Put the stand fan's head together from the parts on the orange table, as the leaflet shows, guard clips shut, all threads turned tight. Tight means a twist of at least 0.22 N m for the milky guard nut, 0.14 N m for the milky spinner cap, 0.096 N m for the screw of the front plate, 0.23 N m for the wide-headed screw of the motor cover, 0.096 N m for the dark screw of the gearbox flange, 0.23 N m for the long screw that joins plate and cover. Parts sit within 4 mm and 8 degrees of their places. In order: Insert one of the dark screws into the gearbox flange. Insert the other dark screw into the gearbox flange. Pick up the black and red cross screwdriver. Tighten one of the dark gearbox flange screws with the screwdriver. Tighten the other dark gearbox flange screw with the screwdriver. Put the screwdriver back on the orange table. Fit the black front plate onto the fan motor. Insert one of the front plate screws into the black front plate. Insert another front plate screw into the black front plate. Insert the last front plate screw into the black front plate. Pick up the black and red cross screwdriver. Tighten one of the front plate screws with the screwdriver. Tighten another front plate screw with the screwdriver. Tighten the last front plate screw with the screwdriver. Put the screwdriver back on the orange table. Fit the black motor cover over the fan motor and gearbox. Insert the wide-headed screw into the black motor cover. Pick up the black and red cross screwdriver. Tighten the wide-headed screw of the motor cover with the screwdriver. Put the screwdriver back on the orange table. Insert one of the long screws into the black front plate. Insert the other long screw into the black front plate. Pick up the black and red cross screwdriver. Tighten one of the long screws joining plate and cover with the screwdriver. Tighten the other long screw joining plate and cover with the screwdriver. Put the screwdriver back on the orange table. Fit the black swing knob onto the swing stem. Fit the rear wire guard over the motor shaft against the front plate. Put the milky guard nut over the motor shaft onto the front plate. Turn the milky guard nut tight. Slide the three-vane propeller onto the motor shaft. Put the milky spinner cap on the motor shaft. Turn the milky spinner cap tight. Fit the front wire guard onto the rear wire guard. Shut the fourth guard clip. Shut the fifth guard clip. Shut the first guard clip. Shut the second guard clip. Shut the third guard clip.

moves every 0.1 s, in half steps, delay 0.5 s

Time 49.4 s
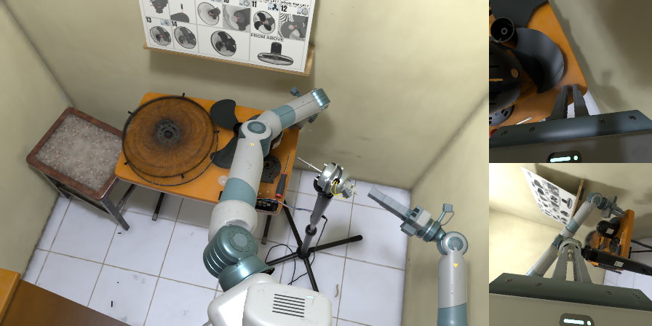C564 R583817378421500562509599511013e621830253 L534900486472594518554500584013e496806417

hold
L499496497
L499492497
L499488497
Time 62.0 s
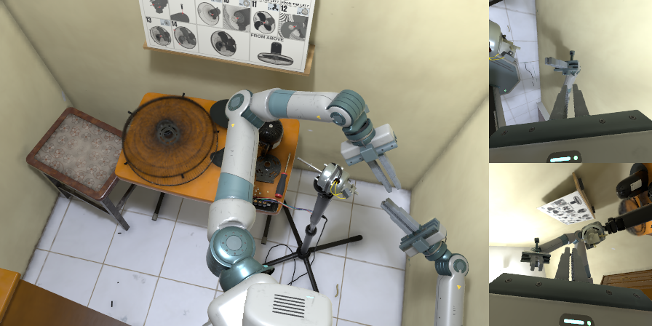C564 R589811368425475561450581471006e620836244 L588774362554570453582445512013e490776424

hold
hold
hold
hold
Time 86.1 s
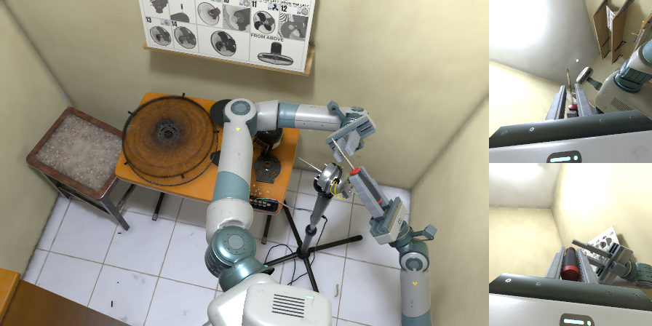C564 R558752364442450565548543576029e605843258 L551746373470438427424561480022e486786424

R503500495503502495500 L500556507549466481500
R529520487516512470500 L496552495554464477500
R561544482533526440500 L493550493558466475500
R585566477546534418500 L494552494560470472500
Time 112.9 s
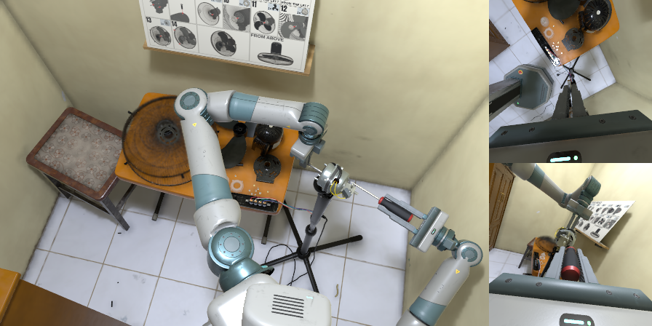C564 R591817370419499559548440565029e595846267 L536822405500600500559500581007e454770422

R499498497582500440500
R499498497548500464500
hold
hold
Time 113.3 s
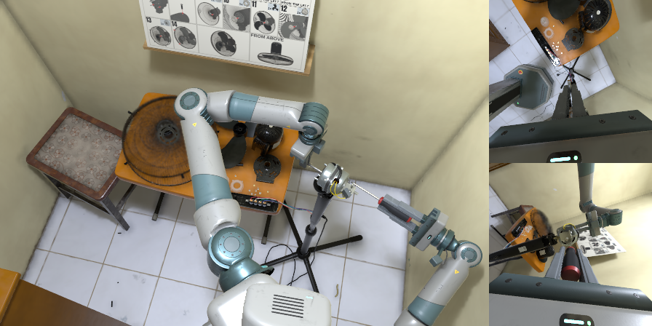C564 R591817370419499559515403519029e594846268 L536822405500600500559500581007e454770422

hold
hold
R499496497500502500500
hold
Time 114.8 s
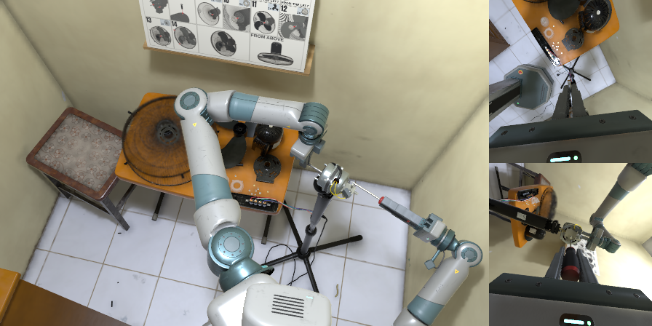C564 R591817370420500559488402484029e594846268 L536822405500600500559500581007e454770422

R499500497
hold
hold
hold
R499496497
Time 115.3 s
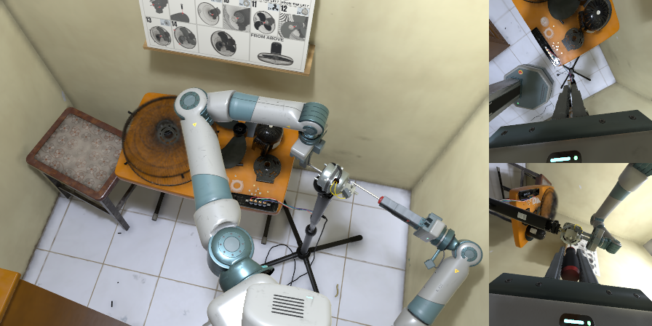C564 R591817370420501559487402484029e594846268 L536822405500600500559500581007e454770422

R498496499
R494496501
R491496504495500504500
R490496501465500525500
R493496500432500549500e497498505
R494496499404500570500
R494496499391500580500
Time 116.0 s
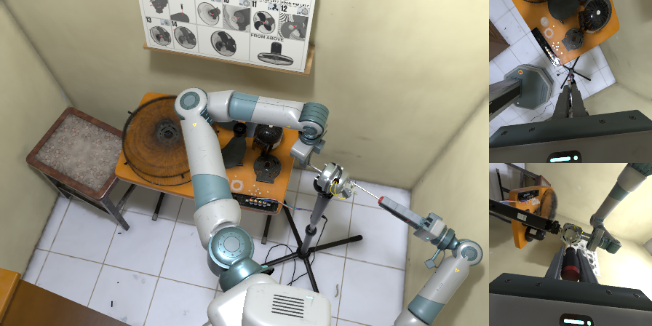C564 R591817371419500559488402484029e594845269 L536822405500600500559500581007e454770422

R494496499384500583500
R496496500383500585500e504496500
R496496500383500585500
R496496500383500585500
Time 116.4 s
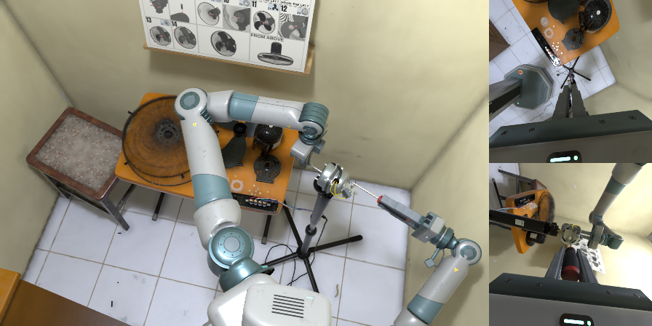C564 R590817371419500559503400505029e594845269 L536822405500600500559500581007e454769422

R494496501383500585500e506496501
R494496501383500585500
R494494501383500585500
R494494501383500585500e507496500
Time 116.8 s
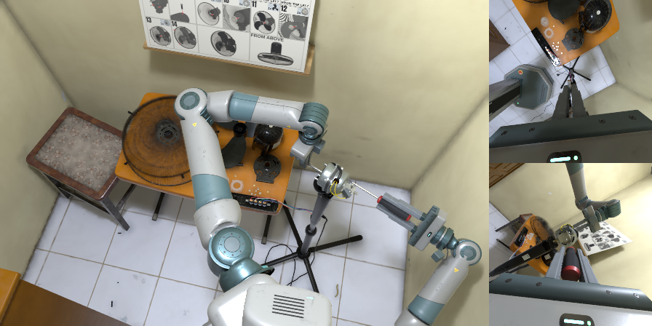C564 R590817371419500559543432559029e595845268 L536822405500600500559500581007e454769422

R494494501383500585500
R494494501382500587500
R494496501382500587500e507496500
R494496501382500587500
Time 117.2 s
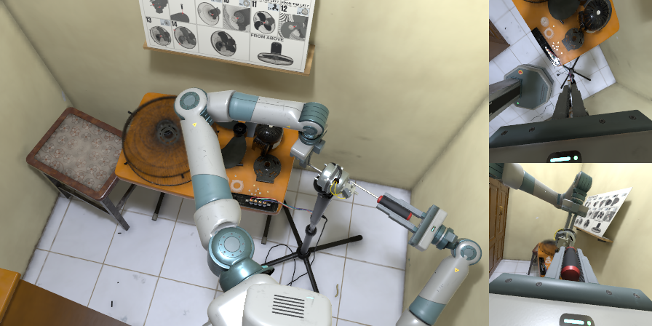C564 R590817371419500559559503581029e596845267 L536822405500600500559500581007e454769422

R494496501383500585500
R494496501383500585500e508496498
R494496501383500585500
R494496501383500585500
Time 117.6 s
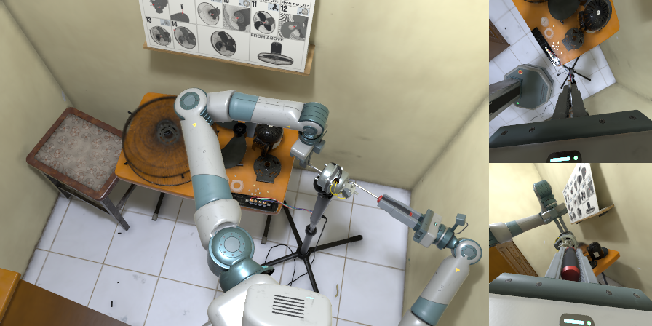C564 R590817371419500559540573555029e598844266 L536822405500600500559500581007e454770422

R494496501383502585500e508496495
R494496501383502585500
R494498501383502585500
R494498501382502587500
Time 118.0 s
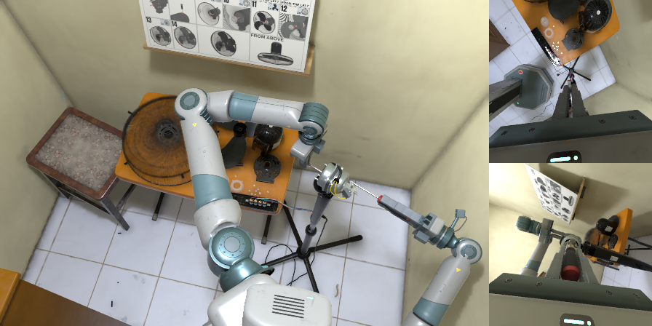C564 R590817371419500558499600498029e599844265 L536822405500600500559500581007e454770422

R494498501382500587500e513494494
R494498501383500585500
R494496501383500585500
R494496501382500584500e514492492
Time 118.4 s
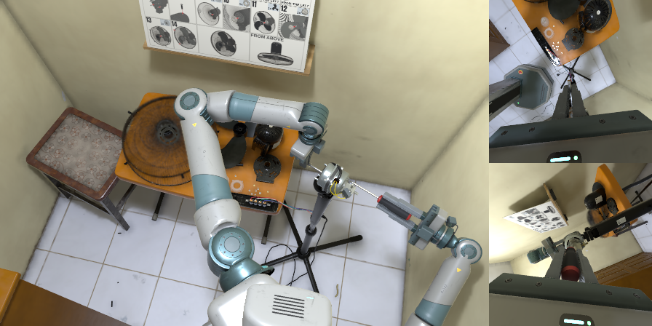C564 R590817371419500559458569441029e601844263 L536822405500600500559500581007e454769422

R493496500382500584500
R494496499388502581500
R494498499418502560500
hold
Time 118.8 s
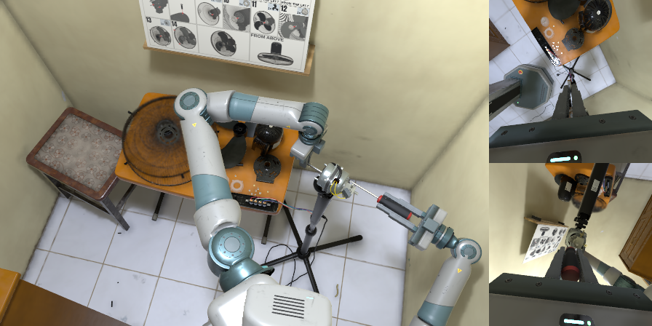C564 R590817371419500558442488419029e604843261 L536822405500600500559500581007e454770422

R494496501479500515500
hold
hold
hold
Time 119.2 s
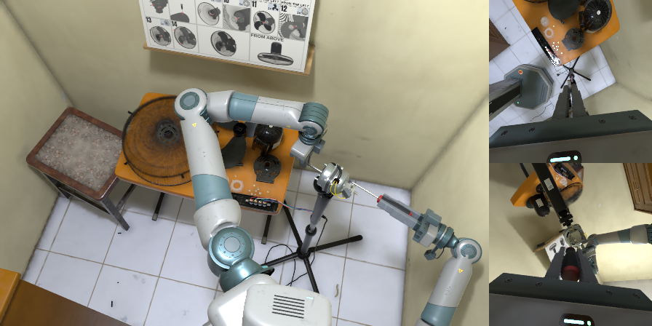C564 R590817371419500559459429443029e606842259 L536822405500600500559500581007e454770422

R500498496
R505498492508500495500
R508498491536500476500e494502506
R507498493570500449500e488504511
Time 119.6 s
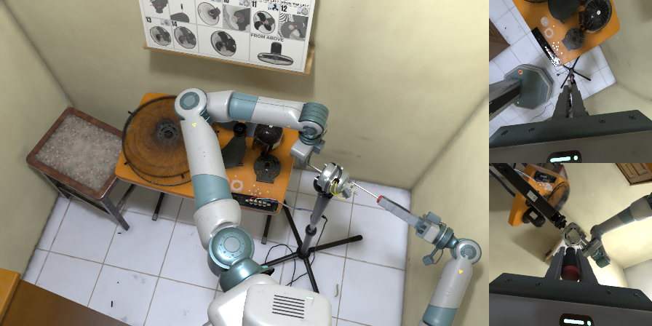C564 R590817371419500559466418454029e607841259 L536822405500600500559500581007e454770422

R505496496596500430500e482504517
R501496498611500421500
R501496498616500417500
R499498497617500415500
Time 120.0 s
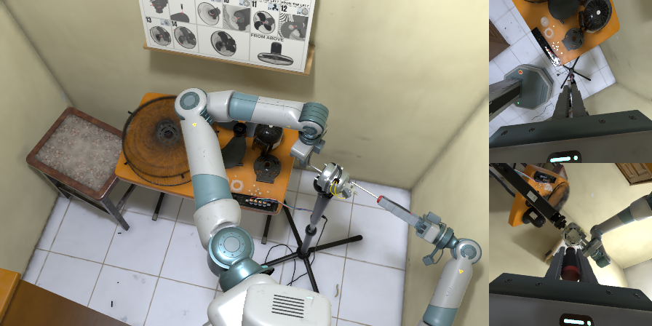C564 R591817371419500559464421450029e607842259 L536822405500600500559500581007e454770422

R499496497617502415500e483504515
R499496497618500416500
R499496497618500416500
R499496497618500416500e485502517
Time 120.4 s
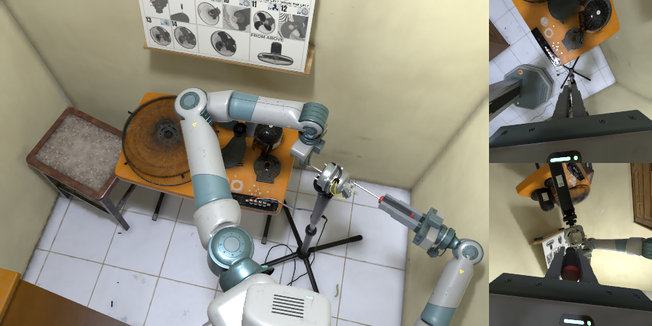C564 R591817371419500558443477421029e604843261 L536822405500600500559500581007e454770422

R499496497617500415500
R498494496617500415500
R498496496617500415500e486502515
R499496497618500416500
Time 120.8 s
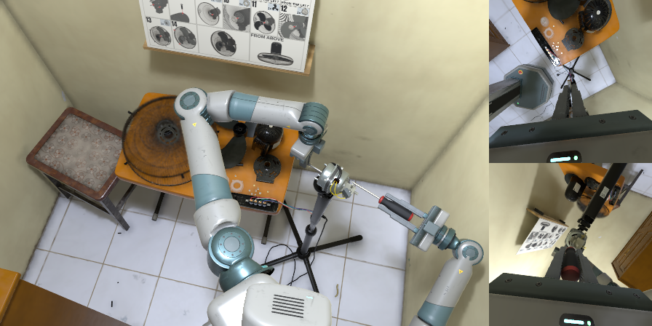C564 R591817371419500559450553431029e602843263 L536822405500600500559500581007e454769422

R498496496618500416500
R498498496618500416500
R498498496618500416500e488500511
R499498494618500416500
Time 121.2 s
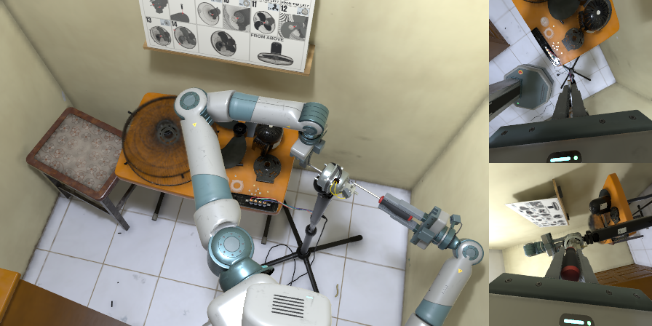C564 R591816371419500559487597481029e600844264 L536822405500600500559500581007e454770422

R499498494617500415500
R499498494617500415500e491498511
R499498497617500415500
R498498496618500416500
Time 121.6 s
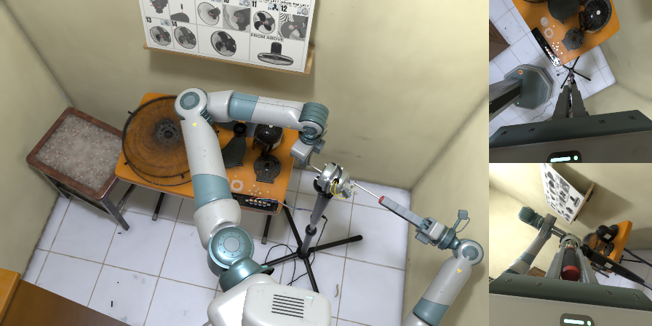C564 R591816371419500559531585543029e598845266 L536822405500600500559500581007e454770422

R498498496618500416500
R498498496618500416500e492500509
R499498497618500413500
R499500497618500413500
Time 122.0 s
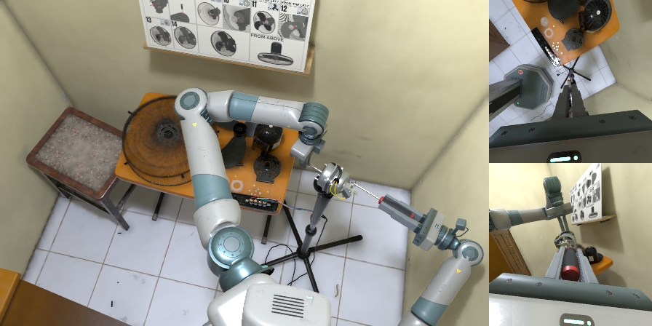C564 R591816370419500559557523579029e596845267 L536822405500600500559500581007e454769422

R499500497617500415500e494498510
R499500497617500415500
R499500497617500415500
R499498497612500419500
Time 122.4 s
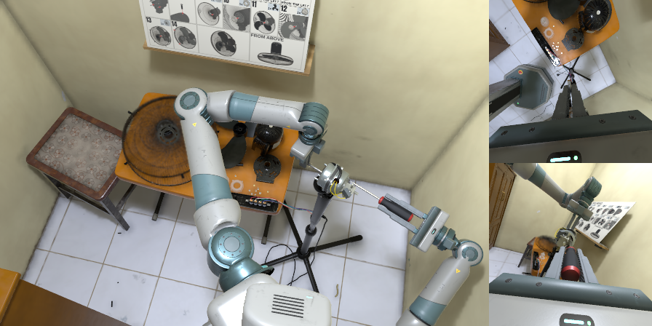C564 R591817370419500559550447569029e595845268 L536822405500600500559500581007e454770422

R499498497582500440500e496496507
R499498497548500464500
R499498497521500485500
hold
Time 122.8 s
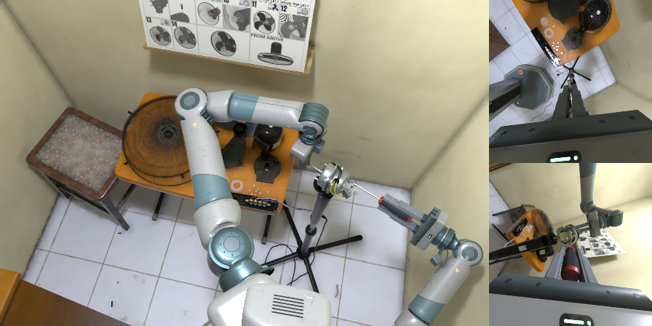C564 R591817370419500559513403518029e594845269 L536822405500600500559500581007e454770422

hold
hold
R497498501
R494498501
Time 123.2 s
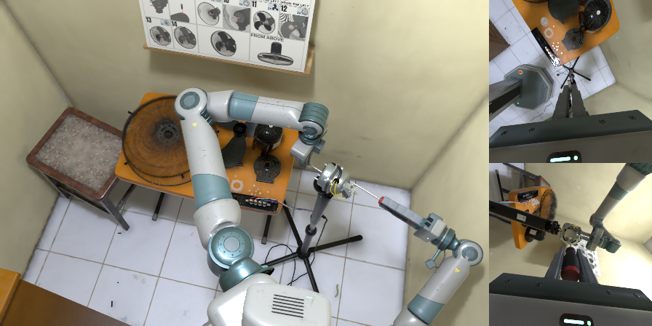C564 R591817370419500559487402483029e594845269 L536822405500600500559500581007e454769422

R491498504
R490498505495500504500
R491498504465500525500
R494498501430500551500
R493496500403500569500e503498502
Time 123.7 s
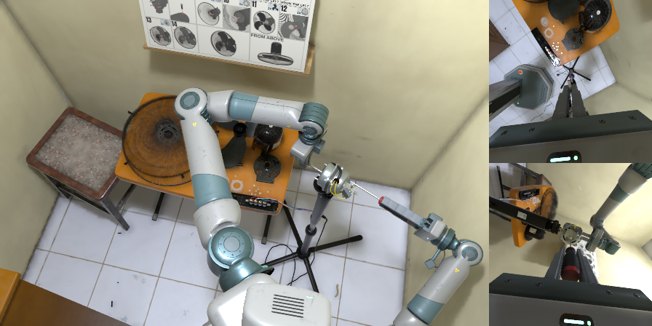C564 R591817371419500559487403482029e593845269 L536822405500600500559500581007e454769422

R494496499389500579500
R494496499383500582500
R496496500382500584500e503498502
R494496501382500584500
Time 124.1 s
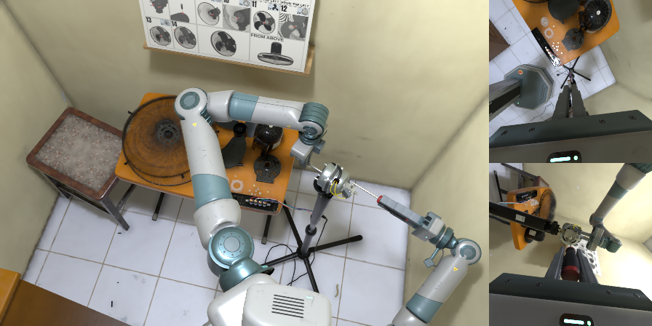C564 R590817371419500558497400496029e593845269 L536822405500600500559500581007e454769422

R494496501383500585500
R494496501383500585500
R494496501380500586500e504496500
R494496501380500586500
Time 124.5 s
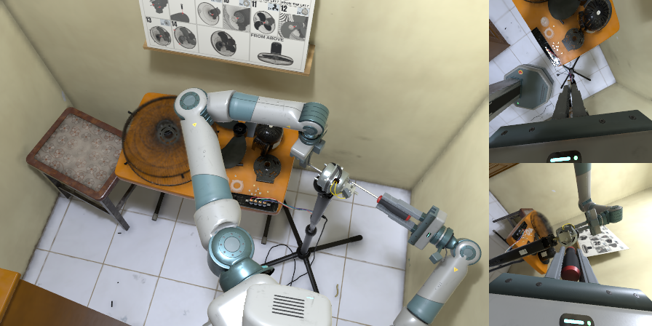C564 R590817371419500559538423552029e594845269 L536822405500600500559500581007e454770422

R494496501380500586500
R494496501383500585500
R494496501383500585500e506496499
R494496501383500585500
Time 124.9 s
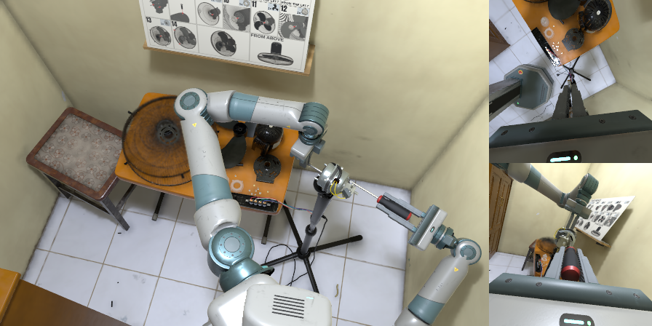C564 R590817371419500559558491581029e595845268 L536822405500600500559500581007e454770422

R494496501380500586500
R494496501380500586500e506496499
R494496501380500586500
R494496501383500585500
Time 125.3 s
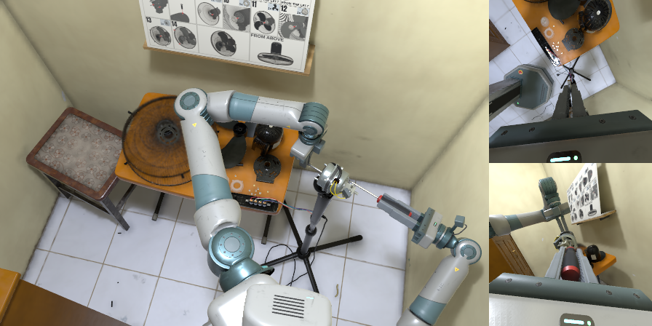C564 R590817371419500558545564562029e596845267 L536822405500600500559500581007e454770422

R494496501383500585500
R494496501383500585500e507496497
R494498501380502586500
R494498501380502586500
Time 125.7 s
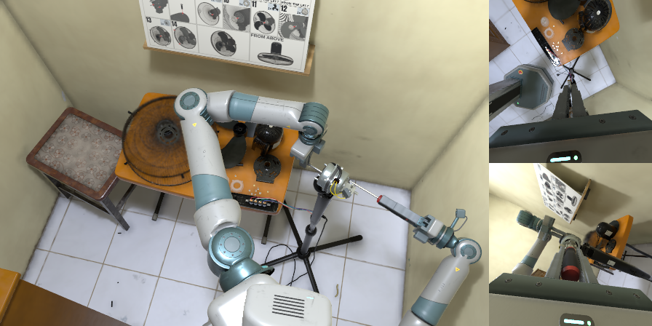C564 R590817371419500558505600507029e598844266 L536822405500600500559500581007e454770422

R494498501380502586500e509496496
R494498501382500584500
R494498501382500584500
R494498501382500584500
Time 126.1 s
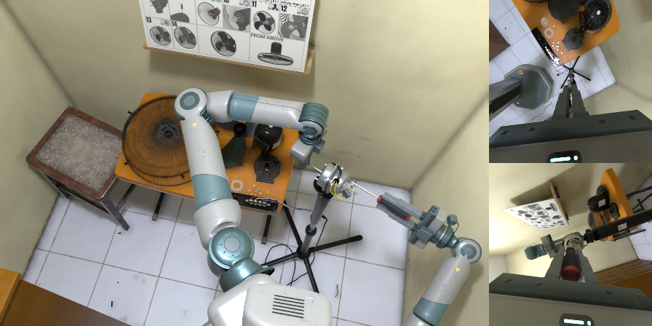C564 R590817372419500558462576448029e599844265 L536822405500600500559500581007e454769422

R494498501382502584500e514496492
R494498501382500584500
R493498500386502580500
R494498501416502559500
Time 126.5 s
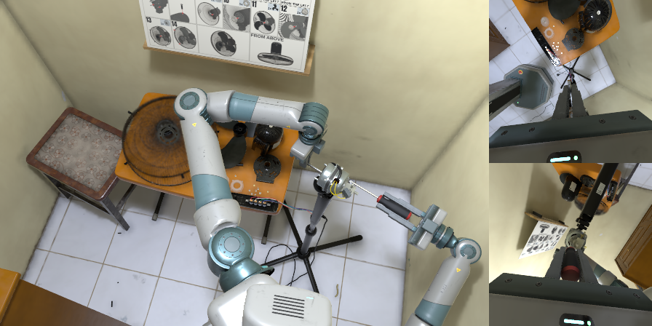C564 R590817372419500558442508419029e601843263 L536822405500600500559500581007e454769422

R494498501450502535500
R494498501
hold
hold
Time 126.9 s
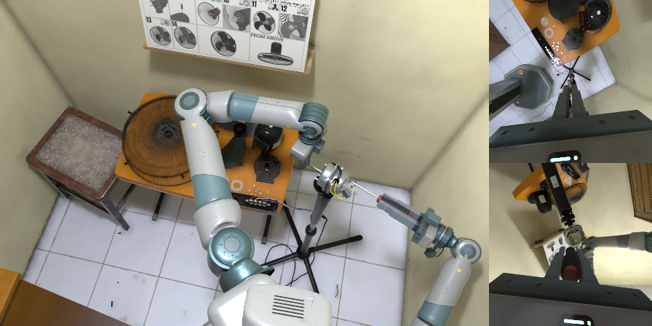C564 R590817372419500558459429442029e604843262 L536822405500600500559500581007e454770422

hold
R500498496
R504498493506500494500
R507498493536500473500e494500506
